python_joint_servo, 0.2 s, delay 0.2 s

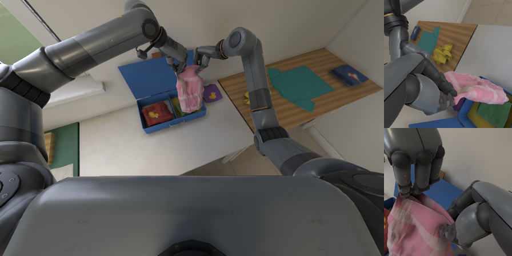R joints 35 13 -2 84 -132 77 167, 627 -24 374, -3 35 -93, 82 54 18, 0, tips 17 39 123, 24 52 125, 6 51 124, -13 48 121. L joints 65 56 -55 105 90 -64 -36, 593 63 396, 24 9 -97, -1 100 9, 0, tips 16 -43 123, 24 -53 126, 6 -47 124, -13 -47 121. Torso joints 825. Base. Head 0 63. Camera 113 0 779, 45 0 -89, 0 -100 0
right.servo_j([0.605, 0.230, -0.034, 1.472, -2.306, 1.341, 2.914])
right.gripper.move(0.000)
right.move_thumb(0.017, 0.039, 0.123)
right.move_index(0.024, 0.052, 0.125)
right.move_middle(0.006, 0.051, 0.124)
right.move_ring(-0.013, 0.048, 0.121)
left.servo_j([1.129, 0.970, -0.961, 1.836, 1.569, -1.113, -0.620])
left.gripper.move(0.000)
left.move_thumb(0.016, -0.043, 0.123)
left.move_index(0.024, -0.053, 0.126)
left.move_middle(0.006, -0.047, 0.124)
left.move_ring(-0.013, -0.047, 0.121)
torso.move(0.825)
base.move(0.000, 0.000, 0.000)
head.move(-0.002, 1.099)

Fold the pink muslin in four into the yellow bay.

right.servo_j([0.677, 0.208, -0.027, 1.347, -2.311, 1.283, 2.872])
right.move_thumb(0.021, 0.067, 0.109)
right.move_index(0.022, 0.033, 0.116)
right.move_middle(0.006, 0.041, 0.119)
left.servo_j([1.164, 0.950, -0.984, 1.737, 1.584, -1.108, -0.683])
left.move_thumb(0.021, -0.071, 0.109)
left.move_index(0.022, -0.030, 0.115)
left.move_middle(0.006, -0.038, 0.119)
left.move_ring(-0.013, -0.048, 0.121)
